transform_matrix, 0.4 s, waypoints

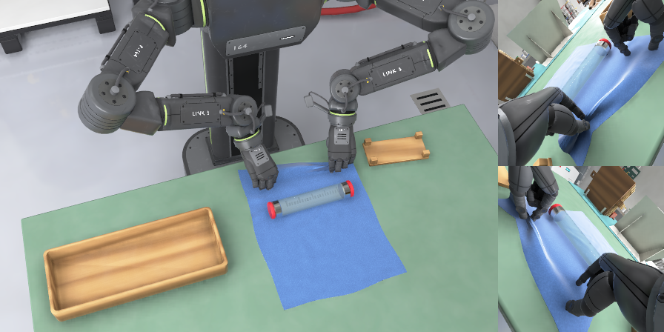R 399 -78 14, 1 0 -100, 95 31 1, 20, tips 12 12 105, 13 53 107, 5 36 63, -8 34 56, -18 33 50. L 396 89 14, 0 -1 -100, -96 29 0, 0, tips 13 -35 105, 13 -51 107, 5 -37 63, -8 -34 55, -18 -33 50. Base. Camera 1107 -319 1207, -53 15 -83, 27 96 0
right matrix: -0.309 0.951 0.011 0.399 0.951 0.309 0.001 -0.078 -0.002 0.011 -1.000 0.014; gripper: 0.020; thumb: 0.012 0.012 0.105; index: 0.013 0.053 0.107; middle: 0.005 0.036 0.063; ring: -0.008 0.034 0.056; little: -0.018 0.033 0.050
left matrix: -0.288 -0.958 -0.003 0.396 -0.958 0.288 -0.005 0.089 0.006 0.002 -1.000 0.014; gripper: 0.000; thumb: 0.013 -0.035 0.105; index: 0.013 -0.051 0.107; middle: 0.005 -0.037 0.063; ring: -0.008 -0.034 0.055; little: -0.018 -0.033 0.050
base: 0.000 0.000 0.000

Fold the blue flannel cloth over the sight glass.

right matrix: -0.307 0.952 0.001 0.398 0.952 0.307 0.005 -0.079 0.004 0.002 -1.000 0.010; gripper: 0.002; thumb: 0.013 0.025 0.103; index: 0.016 0.034 0.102; middle: 0.005 0.036 0.061; ring: -0.008 0.034 0.054; little: -0.018 0.033 0.049
left matrix: -0.286 -0.958 -0.015 0.395 -0.958 0.286 0.000 0.091 0.004 0.014 -1.000 0.010; thumb: 0.014 -0.048 0.100; index: 0.016 -0.033 0.101; middle: 0.005 -0.037 0.060; ring: -0.008 -0.034 0.053; little: -0.018 -0.033 0.048
